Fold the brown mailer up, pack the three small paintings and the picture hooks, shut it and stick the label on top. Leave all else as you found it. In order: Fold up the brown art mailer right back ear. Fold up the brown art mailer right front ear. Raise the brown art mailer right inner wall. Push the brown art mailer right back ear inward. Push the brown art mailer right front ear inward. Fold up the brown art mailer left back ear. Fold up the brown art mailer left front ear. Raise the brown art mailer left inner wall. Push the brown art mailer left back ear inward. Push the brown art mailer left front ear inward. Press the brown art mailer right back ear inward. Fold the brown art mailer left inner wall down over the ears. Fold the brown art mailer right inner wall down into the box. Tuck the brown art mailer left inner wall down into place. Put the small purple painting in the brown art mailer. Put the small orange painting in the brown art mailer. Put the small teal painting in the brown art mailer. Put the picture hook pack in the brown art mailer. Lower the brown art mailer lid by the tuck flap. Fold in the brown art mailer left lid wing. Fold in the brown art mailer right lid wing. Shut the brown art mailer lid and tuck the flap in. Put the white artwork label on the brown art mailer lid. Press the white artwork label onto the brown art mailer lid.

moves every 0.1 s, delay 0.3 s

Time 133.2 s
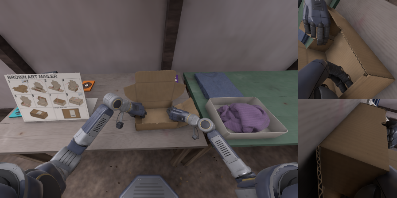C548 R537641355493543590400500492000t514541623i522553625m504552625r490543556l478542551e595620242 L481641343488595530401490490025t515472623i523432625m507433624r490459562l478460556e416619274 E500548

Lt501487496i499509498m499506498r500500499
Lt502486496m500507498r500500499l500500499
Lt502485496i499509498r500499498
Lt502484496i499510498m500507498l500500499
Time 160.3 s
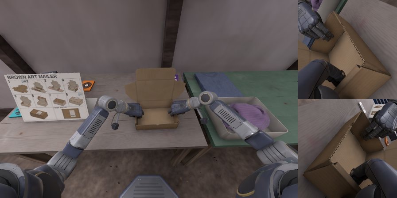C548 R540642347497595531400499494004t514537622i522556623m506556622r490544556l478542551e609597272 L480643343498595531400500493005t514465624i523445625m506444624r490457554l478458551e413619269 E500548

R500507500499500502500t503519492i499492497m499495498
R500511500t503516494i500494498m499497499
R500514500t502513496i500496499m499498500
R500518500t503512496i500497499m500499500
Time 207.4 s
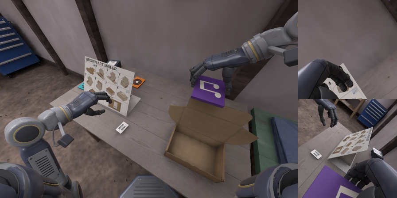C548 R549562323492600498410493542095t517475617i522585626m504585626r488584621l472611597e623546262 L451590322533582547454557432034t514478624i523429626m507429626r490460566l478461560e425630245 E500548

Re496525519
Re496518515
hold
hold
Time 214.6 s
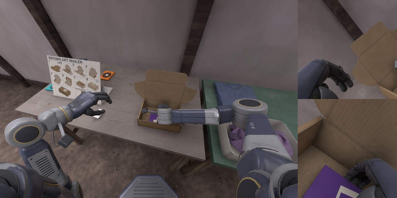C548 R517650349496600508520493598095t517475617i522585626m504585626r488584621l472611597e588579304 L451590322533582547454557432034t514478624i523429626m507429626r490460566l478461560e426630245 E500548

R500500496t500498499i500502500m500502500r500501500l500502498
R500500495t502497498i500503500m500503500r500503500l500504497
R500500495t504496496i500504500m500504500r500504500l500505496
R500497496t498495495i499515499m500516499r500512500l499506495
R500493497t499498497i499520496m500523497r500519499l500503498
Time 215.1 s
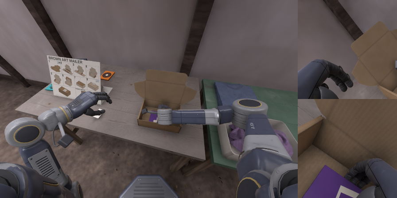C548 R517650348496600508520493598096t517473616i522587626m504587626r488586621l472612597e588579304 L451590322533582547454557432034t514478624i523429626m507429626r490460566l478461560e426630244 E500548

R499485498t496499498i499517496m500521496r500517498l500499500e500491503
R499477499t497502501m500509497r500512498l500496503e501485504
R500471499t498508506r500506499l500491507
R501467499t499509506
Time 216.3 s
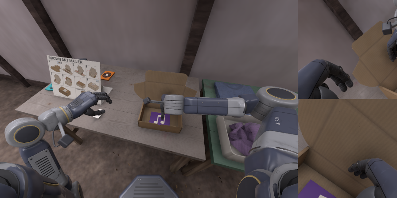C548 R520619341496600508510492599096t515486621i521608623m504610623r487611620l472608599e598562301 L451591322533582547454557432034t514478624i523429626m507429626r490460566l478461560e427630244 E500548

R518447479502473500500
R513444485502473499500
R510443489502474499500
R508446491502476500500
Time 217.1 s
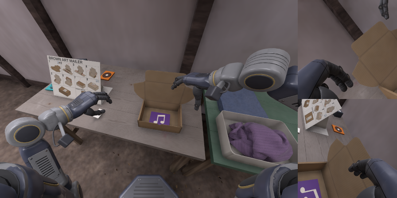C548 R535577325492599511442487580096t515483621i521610622m504611623r487611620l472609599e623548263 L451590322533582547454557432034t514478624i523429626m507429626r490460566l478461560e426630245 E500548

hold
hold
hold
hold
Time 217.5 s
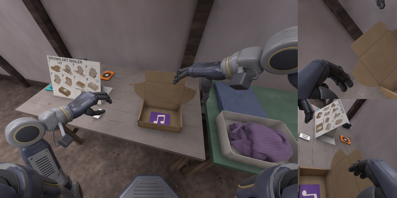C548 R536567323490599510430486570096t515483621i521610622m504611623r487611620l472609599e623549264 L451590322533582547454557432034t514478624i523429626m507429626r490460566l478461560e426630245 E500548

B502501502
B507504508
B514509518
B522515528
B529520536
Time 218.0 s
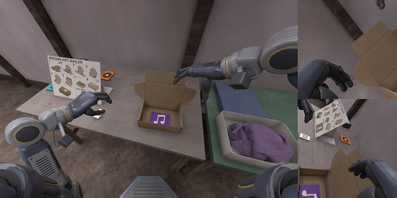C548 R536567323490599510430486570096t515483621i521610622m504611623r487611620l472609599e623549264 L451590322533582547454557432034t514478624i523429626m507429626r490460566l478461560e426630245 E500548

B535525544
B540529551
B545532557
B549535562
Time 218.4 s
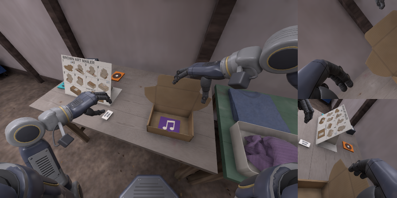C548 R536567323490599510430486570096t515483621i521610622m504611623r487611620l472609599e622548265 L451590323533582547454557432034t514478624i523429626m507429626r490460566l478461560e425630245 E500548

B552538567
B554540570
B556541572
B556541573
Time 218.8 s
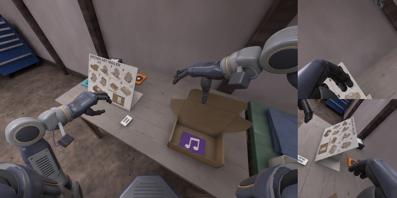C548 R536567323490599510430486570096t515483621i521610622m504611623r487611620l472609599e625548258 L451590322533582547454557432034t514478624i523429626m507429626r490460566l478461560e428630244 E500548

B555541572
B553540569
B551538566
B548535562
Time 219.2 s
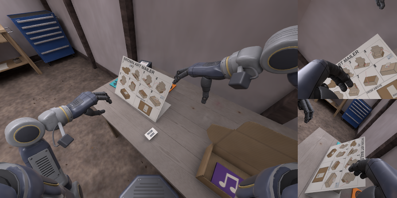C548 R536567323490599510430486570096t515483621i521610622m504611623r487611620l472609599e626548257 L451590322533582547454557432034t514478624i523429626m507429626r490460566l478461560e428630243 E500548

B544531556
B539527549
B533523542
B527519534
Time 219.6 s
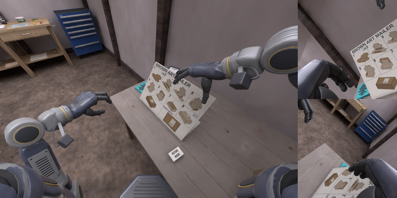C548 R536567322490599510430486570096t515483621i521610622m504611623r487611620l472609599e626548258 L451590322533582547454557432034t514478624i523429626m507429626r490460566l478461560e428630243 E500548

B520514525
B513508516
B506503507
hold
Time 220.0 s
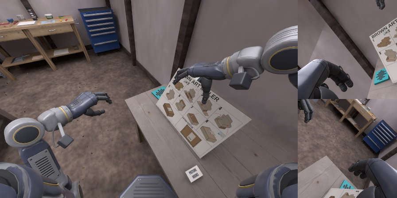C548 R536567322490599510430486570096t515483621i521610622m504611623r487611620l472609599e625548260 L451591322533582547454557432034t514478624i523429626m507429626r490460566l478461560e428630243 E500548

hold
hold
hold
hold
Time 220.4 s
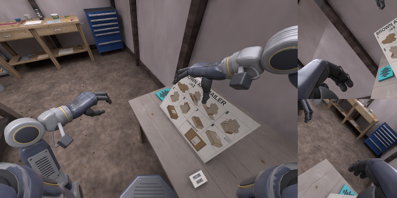C548 R536567322490599510430486570096t515483621i521610622m504611623r487611620l472609599e623548263 L451590322533582547454557432034t514478624i523429626m507429626r490460566l478461560e426630244 E500548

hold
hold
hold
R508500502500501500500t500497498i500503498m500503498r500503498l500502498
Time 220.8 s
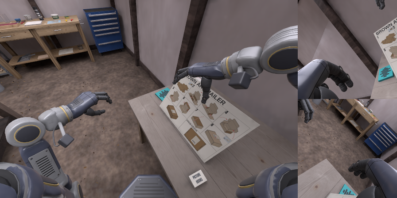C548 R536567323490599510430486570096t515483621i521610622m504611623r487611620l472609599e623548264 L451590322533582547454557432034t514478624i523429626m507429626r490460566l478461560e426630244 E500548

R517501507
R531502513499502500500
R543503518498504501500l501500500e505514484
R550504521498505501500
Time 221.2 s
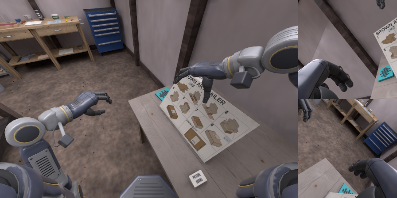C548 R539567324490599510430486570096t515482620i521611621m504612622r487612619l472609598e623549263 L451590322533582547454557432034t514478624i523429626m507429626r490460566l478461560e426630245 E500548

R552505522498504500500
R551508521499504500500e501512493
R549512520499505500500l500501500e501511493
R547520516498505500500e500514495
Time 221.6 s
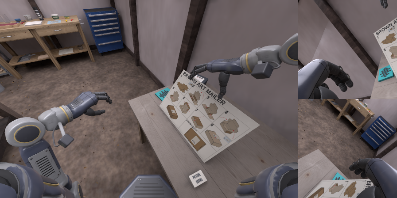C548 R558569332489599508434487574096t515481619i521612620m504613621r487614618l472610598e625556258 L451590322533582547454557432034t514478624i523429626m507429626r490460566l478461560e426630245 E500548

R544528513498504500500e500517494
R542534512499504500500e499520494
R541537511499505500500e498521496
R541537510499505500500e498518496
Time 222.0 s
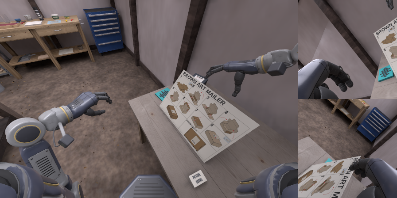C548 R579577341489599505439489579096t515481619i521612620m504613621r487614618l472611598e626562254 L451591322533582547454557432034t514478624i523429626m507429626r490460566l478461560e426630244 E500548

R541538510498504500500e497516500
R540538510498504500500e497513503
R540538510499505500500
R540538510499505500500
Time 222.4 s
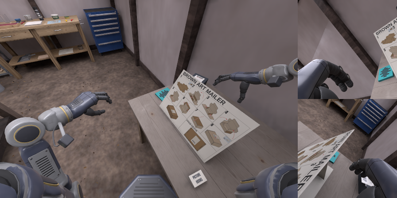C548 R598593346488599504445490583096t515481619i521612620m504613621r487614618l472611598e625571252 L451590322533582547454557432034t514478624i523429626m507429626r490460566l478461560e426630245 E500548

R539537510499504500500
R533538509499504500500
R526539507499503500500e494509512
R515538503e495509508
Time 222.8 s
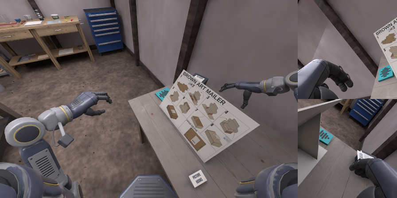C548 R615610351487599502451492587096t515481619i521612620m504613621r487614618l472611598e623577254 L451590322533582547454557432034t514478624i523429626m507429626r490460566l478461560e426630245 E500548

R506535501500501499500 L499500499
R501527500
R500517499
R499508499
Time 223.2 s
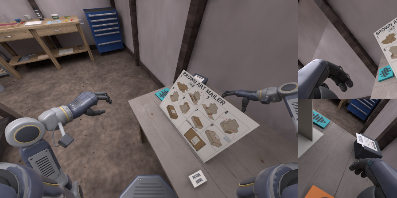C548 R625627353487599501454493588096t515481619i521612620m504613621r487614618l472611598e620582259 L451590322533582547454557432034t514478624i523429626m507429626r490460566l478461560e426630244 E500548

hold
hold
hold
hold
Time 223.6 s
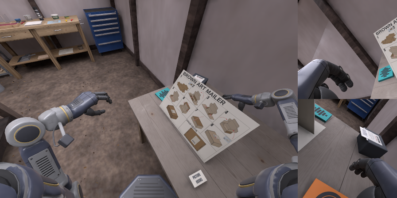C548 R626634353488599501454493589096t515481619i521612620m504613621r487614618l472611598e619586260 L451590322533582547454557432034t514478624i523429626m507429626r490460566l478461560e426630245 E500548

R499498499
hold
R499498499
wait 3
R499505498
R499513496
R500521495500501500500
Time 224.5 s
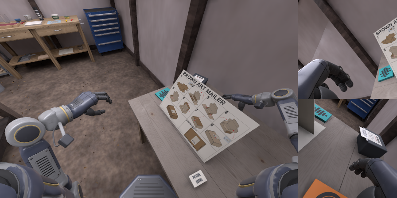C548 R626634354488599501454493589096t515481619i521612620m504613621r487614618l472611598e619586260 L451590322533582547454557432034t514478624i523429626m507429626r490460566l478461560e426630245 E500548

R500526496
R500526497
R499522498
R499515498e498503502
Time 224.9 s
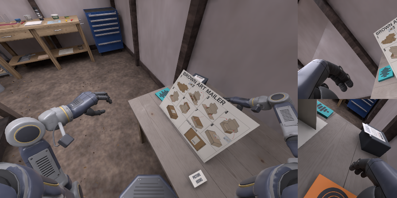C548 R626641352488599501455494589096t515481619i521612620m504613621r487614618l472611598e618589259 L451590322533582547454557432034t514478624i523429626m507429626r490460566l478461560e426630245 E500548

R499508499
R499503499
hold
hold
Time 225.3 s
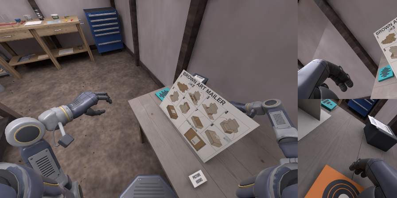C548 R626650352488599501455493589096t515481619i521612620m504613621r487614618l472611598e616592260 L451590322533582547454557432034t514478624i523429626m507429626r490460566l478461560e426630244 E500548

hold
Ri500488504m500489503r500488504
Ri501488504m500488502r499488504
Ri502488504m499488502r499488503
Ri501488502m499489501r500488502
Ri500488502m500491502r501488502
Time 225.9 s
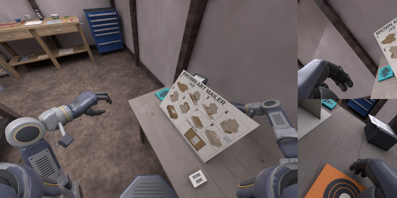C548 R626651352488599501455493589096t515481619i521610621m504612622r487612618l472611598e615593260 L451590322533582547454557432034t514478624i523429626m507429626r490460566l478461560e426630245 E500548

Ri499488502m500491502r501490501
Ri499488500m500492501r500493500
Ri499488501m500491501r500495499
Ri500488500m500491500r500495499
